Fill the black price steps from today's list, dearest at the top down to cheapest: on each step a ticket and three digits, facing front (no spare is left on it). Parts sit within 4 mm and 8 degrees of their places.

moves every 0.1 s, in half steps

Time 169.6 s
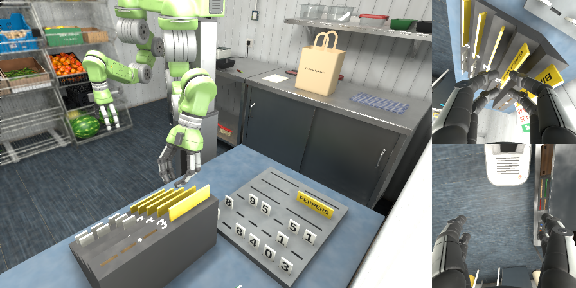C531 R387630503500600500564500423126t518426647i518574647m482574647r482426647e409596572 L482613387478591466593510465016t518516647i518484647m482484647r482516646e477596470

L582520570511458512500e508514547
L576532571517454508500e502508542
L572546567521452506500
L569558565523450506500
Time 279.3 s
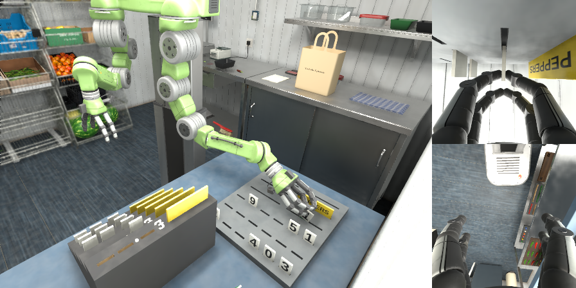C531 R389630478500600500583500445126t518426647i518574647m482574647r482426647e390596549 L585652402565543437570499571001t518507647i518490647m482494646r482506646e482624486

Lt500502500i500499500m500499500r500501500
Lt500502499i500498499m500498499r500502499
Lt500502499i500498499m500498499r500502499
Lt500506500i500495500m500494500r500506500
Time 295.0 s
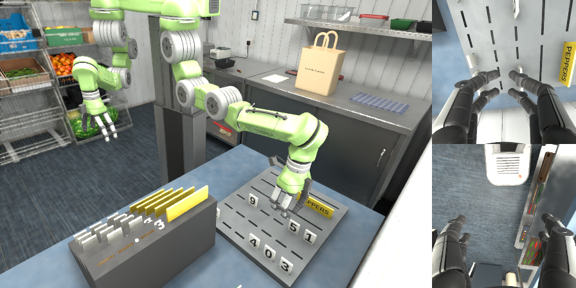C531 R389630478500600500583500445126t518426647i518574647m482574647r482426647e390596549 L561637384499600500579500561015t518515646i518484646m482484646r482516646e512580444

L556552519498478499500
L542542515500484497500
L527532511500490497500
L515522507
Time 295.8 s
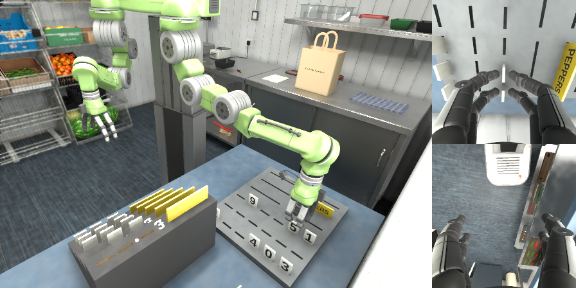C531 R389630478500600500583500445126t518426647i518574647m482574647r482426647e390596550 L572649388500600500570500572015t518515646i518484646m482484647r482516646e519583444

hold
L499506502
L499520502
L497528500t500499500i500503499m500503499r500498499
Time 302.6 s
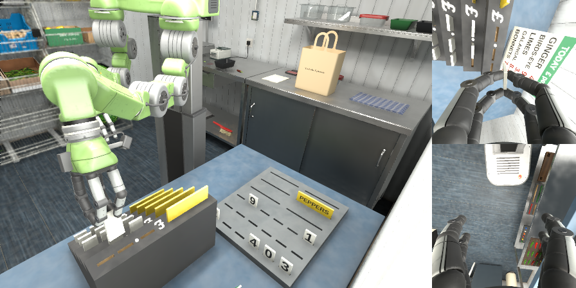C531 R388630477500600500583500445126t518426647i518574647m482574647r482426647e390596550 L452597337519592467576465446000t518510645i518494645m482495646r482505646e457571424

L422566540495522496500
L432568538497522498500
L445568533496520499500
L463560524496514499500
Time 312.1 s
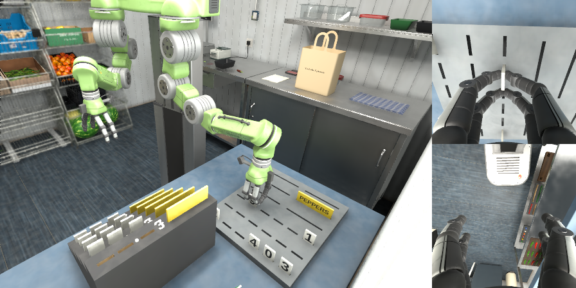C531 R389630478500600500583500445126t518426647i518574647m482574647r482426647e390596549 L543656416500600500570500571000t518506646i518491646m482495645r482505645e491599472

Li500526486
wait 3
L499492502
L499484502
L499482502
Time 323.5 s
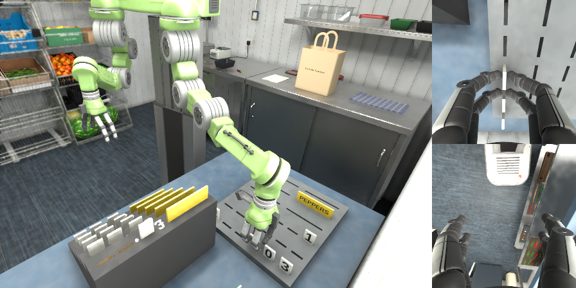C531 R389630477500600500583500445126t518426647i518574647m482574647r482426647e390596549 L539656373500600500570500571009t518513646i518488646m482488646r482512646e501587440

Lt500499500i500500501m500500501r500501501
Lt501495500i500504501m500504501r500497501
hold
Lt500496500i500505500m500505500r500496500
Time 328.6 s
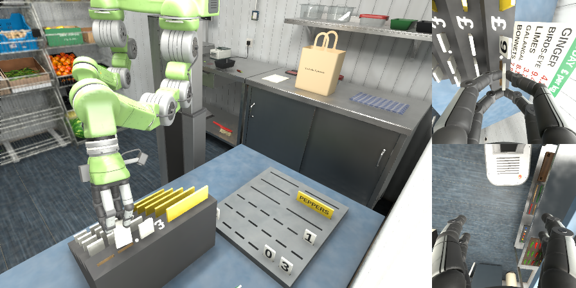C531 R388630478500600500583500445126t518426647i518574647m482574647r482426647e390596550 L455608342515590460564460434000t519507646i518491646m482495645r482505645e460584436

L493508505
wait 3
Li501526486
hold
L502498504i501526486
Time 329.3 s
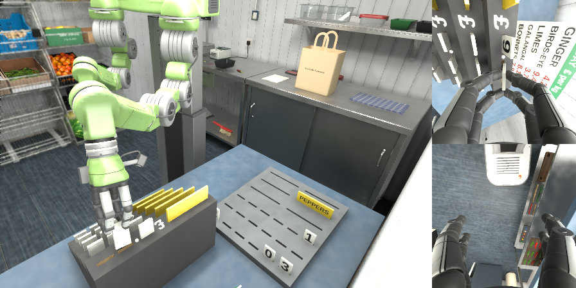C531 R388630478500600500583500445126t518426647i518574647m482574647r482426647e390596550 L454609342514591460564461434000t519507646i518492646m482495645r482505645e460584436

Li501526486
Li501526486
Li501526486
Li501526486
L500500503i501526486
L500502503500504503500i501526486e504510498
L502506504501506506500i502526486
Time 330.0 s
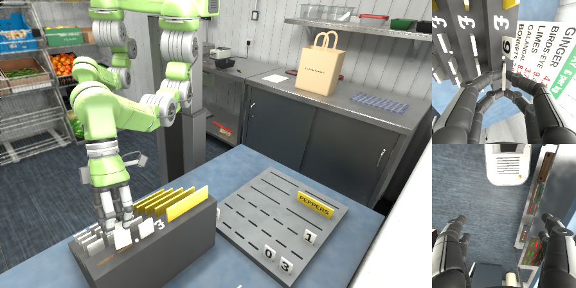C531 R388630478500600500583500445126t518426647i518574647m482574647r482426647e390596550 L455609342513591460564461433000t519507646i518492646m482495645r482505645e460585436

L501506508i502526486
L501504511502500504500i502526486
L503500502512498507500i502526486
L509498492527496511500i502526486
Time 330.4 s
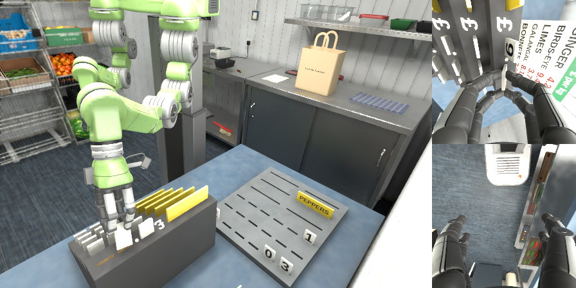C531 R389630478500600500583500445126t518426647i518574647m482574647r482426647e390596550 L455611343509593463564466431000t519507646i518491647m482495645r482505645e462585435

L511500483536496513500i502526485
L509504479537498514500i502527485
L507510478536498513500i502527485
L508516481534498512500i502526485
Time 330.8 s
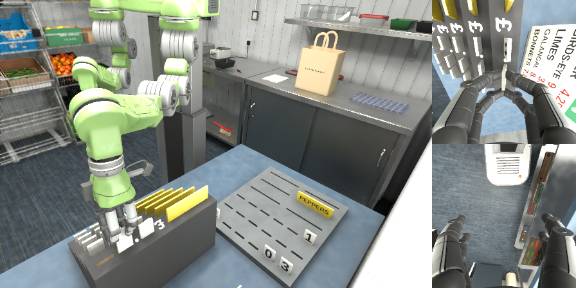C531 R388630477500600500583500445126t518426647i518574647m482574647r482426647e390596550 L457612339501599489568492427000t518507646i518491646m482495645r482505645e464567421

L505510491522500507500i502526486e507454452
Li502526485e504490482
Li502527485
Li502526485
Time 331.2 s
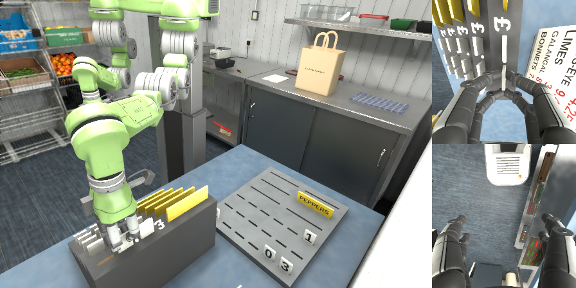C531 R389630477500600500583500445126t518426647i518574647m482574647r482426647e390596550 L457614338497600499568502427000t519507646i518491647m482495645r482505645e466561415

Li502526485
L500498503i502526485
Lt500491496i501514494m500512494r500488494
Lt500501500i500501500m500501500r500499500
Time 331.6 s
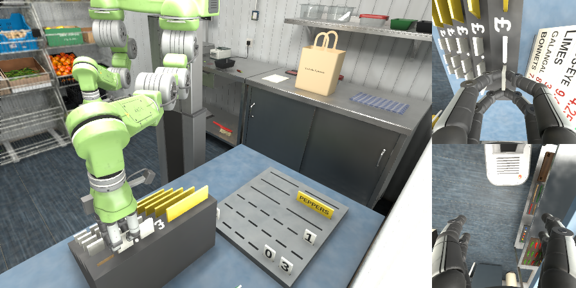C531 R388630477500600500583500445126t518426647i518574647m482574647r482426647e390596550 L457614338497600499568501427000t519507646i518491647m482495646r482506645e466561415

Li500499500m500499500r500501500
Lt500501500i500498500m500499500r500501500
Lt500501499i500498499m500498499r500501499
Lt500502499i500498499m500498499r500502499
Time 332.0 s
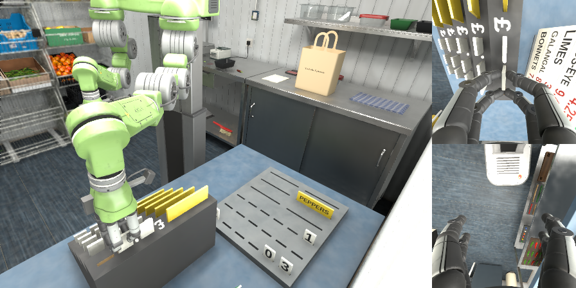C531 R389630478500600500583500445126t518426647i518574647m482574647r482426647e390596550 L457614338497600499568501427005t519510646i518489647m482493646r482508646e466561415

Lt500503500i500498500m500498500
Lt500502500m500497500r500503500
L499494504t500503501i500498501m500495501r500504501
L498490506i500498500m500495501r500504501
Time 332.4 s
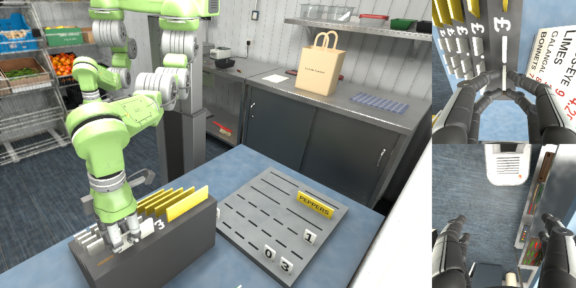C531 R389630477500600500583500445126t518426647i518574647m482574647r482426647e390596550 L457614338497600499568501427010t519513646i518487647m482490646r482511645e466561415

L502478507500498500500t500503500i500497500m500494501r500505501
L508460509500494500500
L532454515497486500500t500502500e515492507
L560468524497474500500e531512519
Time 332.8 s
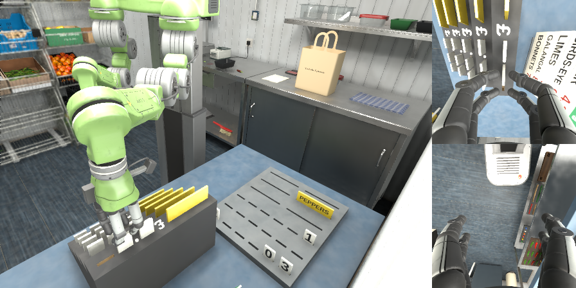C531 R388630477500600500583500445126t518426647i518574647m482574647r482426647e390596550 L460607339497600498572500430015t519515646i518484647m482485647r482515646e467559416

L585490532498464503500r500501500e543524526
L595506535498460503500
L598520534499456502500
L596528533497452500500
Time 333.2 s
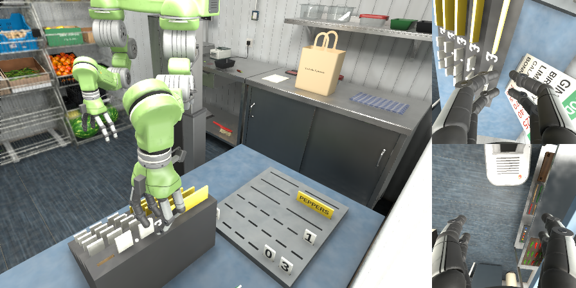C531 R389630478500600500583500445126t518426647i518574647m482574647r482426647e390596550 L479608345497600495589501454016t519516647i518484647m482484647r482516646e477565423

L595534532496450502500
L592538532496450502500
L593540531496450499500
L592542529496450499500
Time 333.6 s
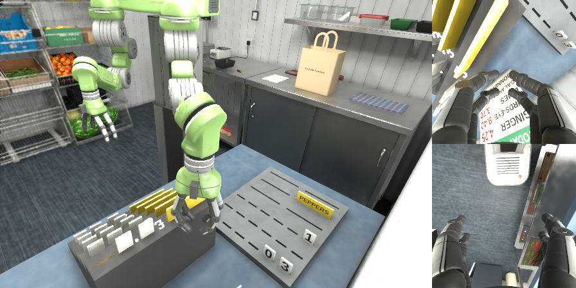C531 R388630477500600500583500445126t518426647i518574647m482574647r482426647e390596550 L499616351498600491599501489016t519516647i518484647m482484647r482516646e485573431

L591544527496448499500
L591546527496448499500
L588548527497448498500
L587550526495450496500
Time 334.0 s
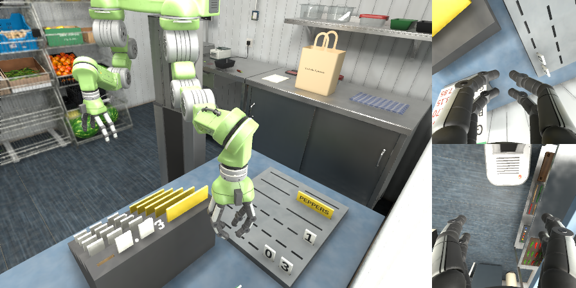C531 R389630477500600500583500445126t518426647i518574647m482574647r482426647e390596550 L519626357503599488596501527016t519516647i518484647m482484647r482516646e492579436

L585552524495452496500
L585556524497454498500
L581554521497458498500
L572552519495462496500
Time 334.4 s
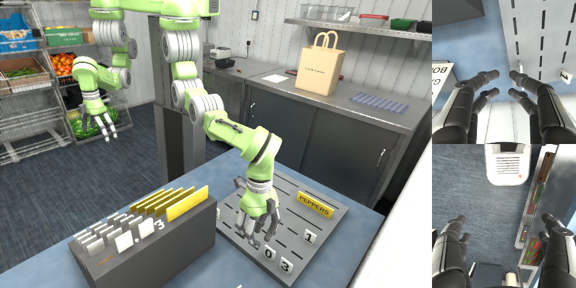C531 R389630478500600500583500445126t518426647i518574647m482574647r482426647e390596550 L537638361508599488582500558016t519516647i518484647m482484647r482516646e499584438

L557544515495470496500
L541536512497478498500
L527526508498486499500
L516520505
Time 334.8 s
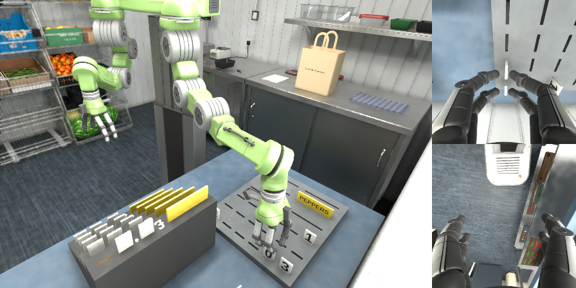C531 R389630477500600500583500445126t518426647i518574647m482574647r482426647e390596550 L547647364512599488570500571016t519516647i518484647m482484647r482516646e502587439

L508512503
L502506504
hold
hold
hold
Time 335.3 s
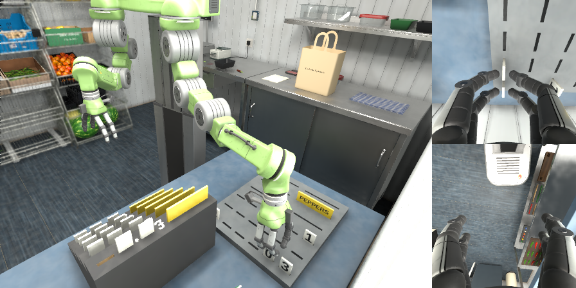C531 R389630477500600500583500445126t518426647i518574647m482574647r482426647e390596550 L548649364512599488570500571016t519516647i518484647m482484647r482516646e503588439

hold
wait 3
L499512502
L499526502t500498500i500502500m500502500r500498500
L498530503t500496499i500506498m500506498r500495498
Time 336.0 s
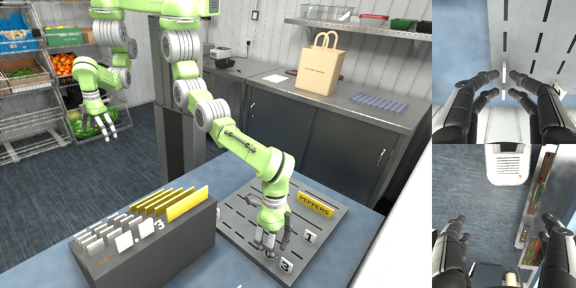C531 R388630478500600500583500445126t518426647i518574647m482574647r482426647e390596549 L548652363512599488570500571015t519516647i518484647m482484647r482516646e503588438

L499522502t500499500i500502500m500501500r500498500
L500512503
Li500498501m500498501
hold
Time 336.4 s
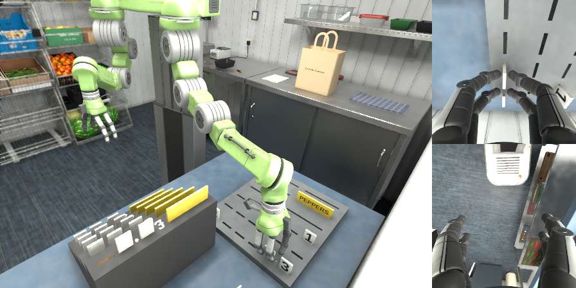C531 R389630477500600500583500445126t518426647i518574647m482574647r482426647e390596550 L548655363512599488570500571012t519514646i518486647m482486647r482514646e503590438

Lt500498500i500503500m500503500r500498500
L498498503t500495500i500505500m500505500r500496500
Li500506500m500505500r500495500
Lt500495500i500506500m500505500r500495500
Lt500495500i500506500m500505500r500495500
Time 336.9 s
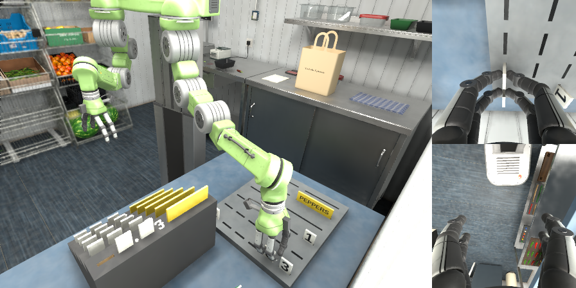C531 R389630477500600500583500445126t518426647i518574647m482574647r482426647e390596549 L548655363512599488570500571004t519510647i518490647m482491647r482510646e503590438

Lt500501500i500501499m500505500r500495500
Lt500496498i500507497m500504498r500497498
Lt500489495i500517492m500513493r500488494
Lt500482491i500524487m500522487r500479488
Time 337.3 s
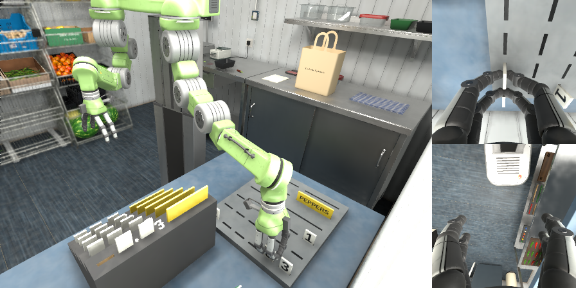C531 R389630477500600500583500445126t518426647i518574647m482574647r482426647e390596549 L548655363512599488570500571002t519510647i518492647m482494646r482507646e503590438

Lt500481490i500527485m500524486r500476486
hold
hold
Li500527485
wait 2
L500490503
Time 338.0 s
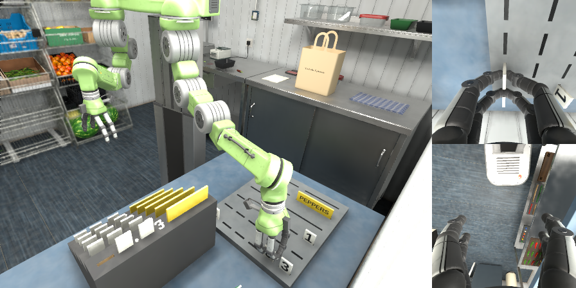C531 R389630477500600500583500445126t518426647i518574647m482574647r482426647e390596550 L548655363512599488570500571000t519508646i518493647m482495645r482505645e503590438

L500484503
L500480503
L498482503
L498482503
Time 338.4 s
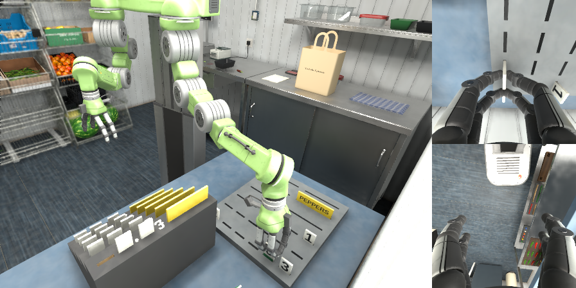C531 R389630477500600500583500445126t518426647i518574647m482574647r482426647e390596550 L548652363512599488570500571000t519508646i518493647m482495645r482505645e503589438

L500480503
L500476503
L500476503
L499484502
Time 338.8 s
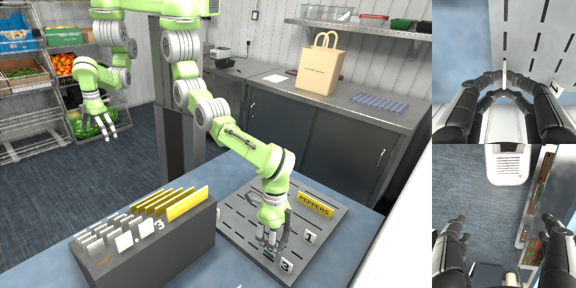C531 R389630477500600500583500445126t518426647i518574647m482574647r482426647e390596549 L548648363512599488570500571000t519508646i518493647m482495645r482505645e503587438

hold
L499498504
hold
L497492500
L490472484500506497500
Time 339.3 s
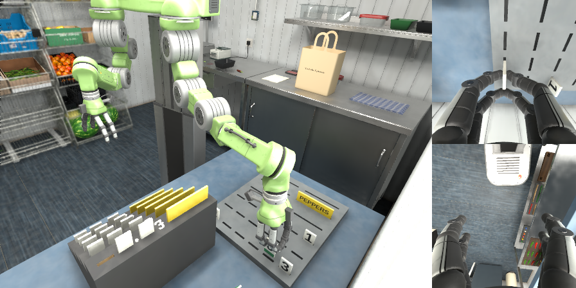C531 R389630477500600500583500445126t518426647i518574647m482574647r482426647e390596549 L548647363512599488570500571000t519508646i518493647m482495645r482505645e503587438

L482446465501514496500
L471428446502522494500
L461420436503528492500
L455418434502534491500
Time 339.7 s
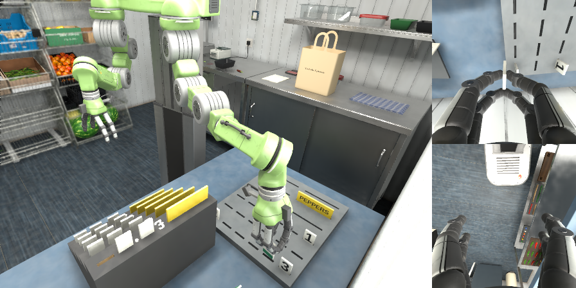C531 R389630477500600500583500445126t518426647i518574647m482574647r482426647e390596549 L543634352514598487580496560000t519508646i518493647m482495645r482505645e501578430

L450418435500536490500
L446420436500536490500
L440422440499538492500
L435426443497540490500
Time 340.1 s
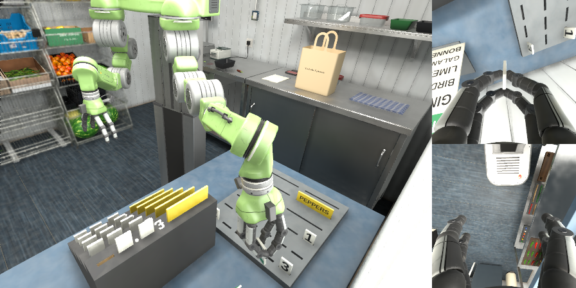C531 R388630477500600500583500445126t518426647i518574647m482574647r482426647e390596550 L532618338517597484592490537000t519508646i518493647m482495645r482505645e496566421

L428428446497540490500
L422430451497540490500
L417434457496540489500
L411440465496540489500
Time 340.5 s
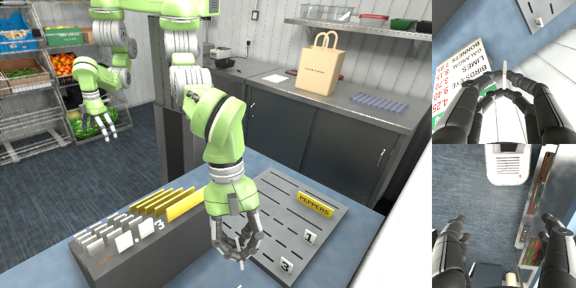C531 R389630477500600500583500445126t518426647i518574647m482574647r482426647e390596550 L516603326519595477598483508000t519508646i518493647m482495645r482505645e488557416

L404446472495542491500
L398454480495542491500
L393462489495542491500
L389472501493540492500
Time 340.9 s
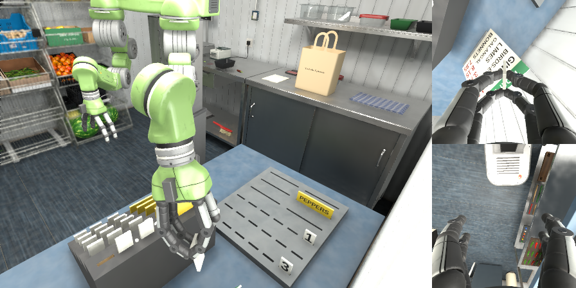C531 R388630477500600500583500445126t518426647i518574647m482574647r482426647e390596550 L494594321518593468594475479000t519508646i518493647m482495645r482505645e478556415

L389482511492540494500
L389496521492540494500e452552525
L391506531492538494500
L395518539492536494500
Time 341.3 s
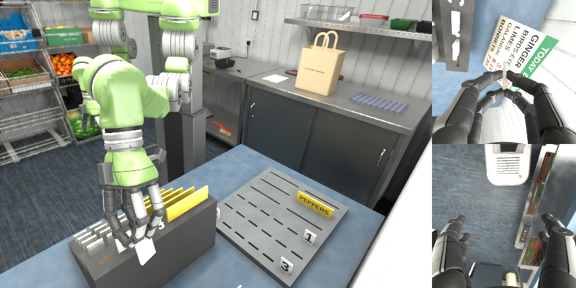C531 R388630477500600500583500445126t518426647i518574647m482574647r482426647e390596550 L470592324512590458583468455000t519508646i518493647m482495645r482505645e468566421

L401528544492534494500
L410540546492532497500
L424548544494530498500
L446546536496522499500
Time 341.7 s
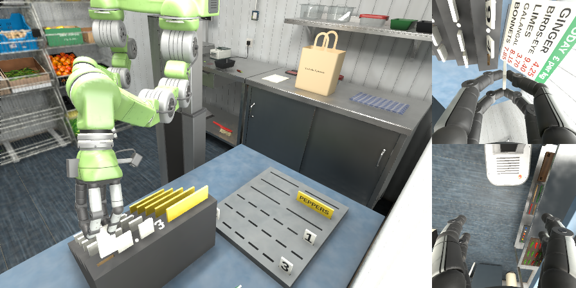C531 R388630478500600500583500445126t518426647i518574647m482574647r482426647e390596550 L451600332504587451569462438000t519508646i518493647m482495645r482505645e461580431

L467542525497516500500
L484534513
L495526506500504500500
L500512503
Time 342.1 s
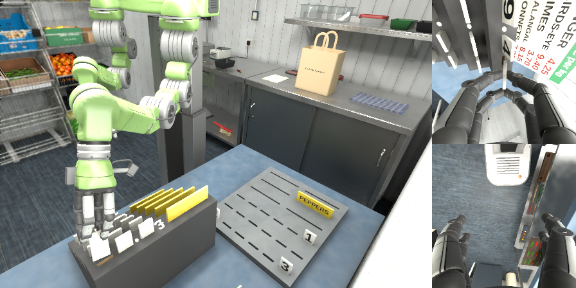C531 R388630478500600500583500445126t518426647i518574647m482574647r482426647e390596550 L446608335501587450564461434000t519508646i518493647m482495645r482505645e460586435

hold
hold
hold
hold
L502502501503500500500
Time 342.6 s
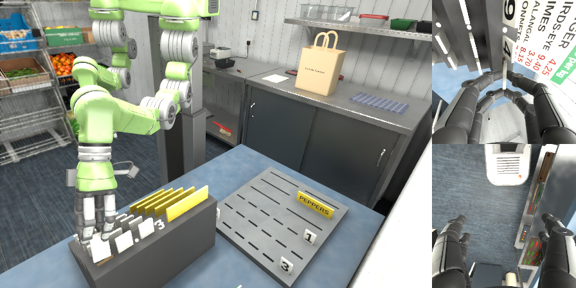C531 R388630478500600500583500445126t518426647i518574647m482574647r482426647e390596550 L446609335501587450564461434000t519508646i518493647m482495645r482505645e460587435

L502508501
L501508506
L500504510503500502500
L505500504515498507500
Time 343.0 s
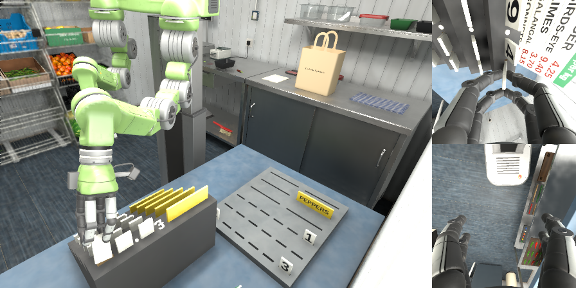C531 R388630477500600500583500445126t518426647i518574647m482574647r482426647e390596550 L447611336500588453564464432000t518508646i518492647m482495645r482505645e460587435

L509498492527496511500
L511498483534496512500
L509504479536496513500
L509508479536496513500
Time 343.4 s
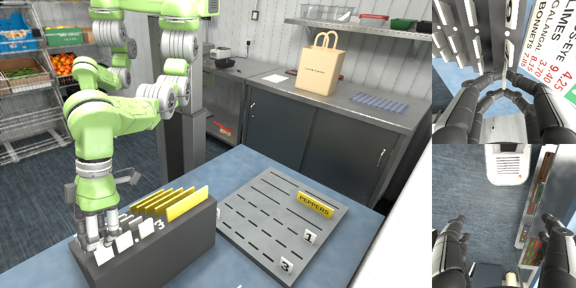C531 R388630477500600500583500445126t518426647i518574647m482574647r482426647e390596550 L448611332492597476569488429000t518508646i518492647m482495645r482505645e462572423

L508514481534498512500e512416430
L506512489522500507500
L501502498508500503500
hold
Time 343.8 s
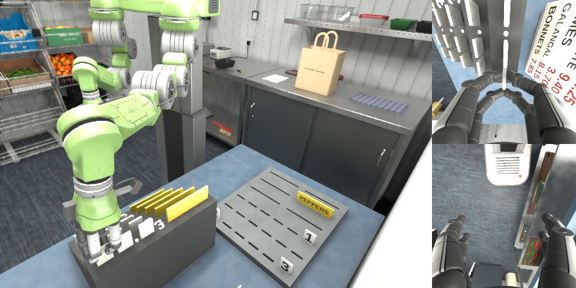C531 R389630477500600500583500445126t518426647i518574647m482574647r482426647e390596550 L449613330488599490569501428000t518508646i518492647m482495645r482505645e464560414

hold
Lt500485492i500523487m500520489r500481489
Lt500494497i500510496m500509496r500492496
Lt500501500i500499500m500499500r500501500
